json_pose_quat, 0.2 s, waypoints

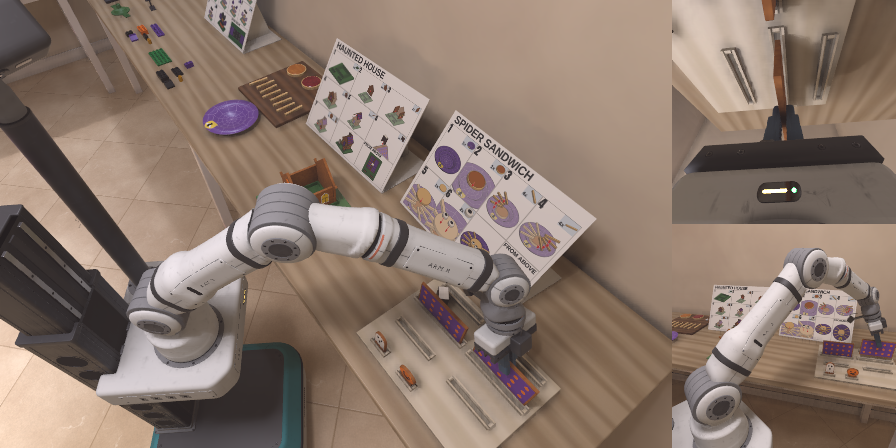R 740 -156 93, 19 -32 -93, 86 51 0, 6. Base. Camera 433 -427 912, -1 62 -78, 100 -5 -5
{"arm": {"position": [0.740, -0.156, 0.093], "rotation": [0.166, 0.483, 0.854, -0.096], "gripper": 0.006}, "base": [0.000, 0.000, 0.000]}

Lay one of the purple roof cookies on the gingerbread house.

{"arm": {"position": [0.740, -0.156, 0.100], "gripper": 0.000}}
